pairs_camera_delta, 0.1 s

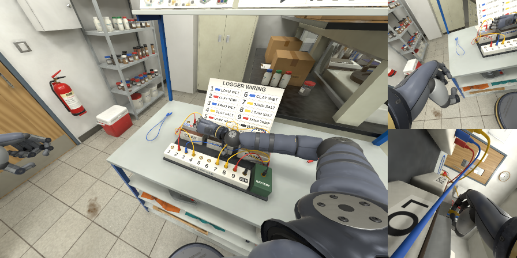R 40 -37 712, -12 -47 87, -99 1 -13, 0, tips 16 36 106, 19 55 108, 7 45 63, -10 43 56, -22 42 51. L -446 96 381, 34 73 60, -14 67 -73, 14, tips 17 -27 107, 17 -68 108, 6 -43 74, -10 -41 66, -21 -39 60. Base. Head -22 42. Camera 570, 0 -74 -67

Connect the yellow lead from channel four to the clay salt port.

R: position x=+1 y=+8 z=+7 rotation rx=-0.7 ry=+0.2 rz=-0.3 thumb thumb_x=+5 thumb_y=+15 thumb_z=-7 index index_x=+5 index_y=-18 index_z=-14 middle middle_x=+0 middle_y=+0 middle_z=+1 ring ring_x=+0 ring_y=+0 ring_z=+0 little little_x=+0 little_y=+0 little_z=+0 | L: position x=+0 y=-1 z=+2 rotation rx=-0.1 ry=+0.0 rz=+0.0 grip=+1 thumb thumb_x=+0 thumb_y=+0 thumb_z=+0 middle middle_x=+0 middle_y=+0 middle_z=+0 little little_x=+1 little_y=+0 little_z=+0 | base forward=+0 left=+0 turn_left=+0.0 | head pan=+0.2 tilt=+0.0
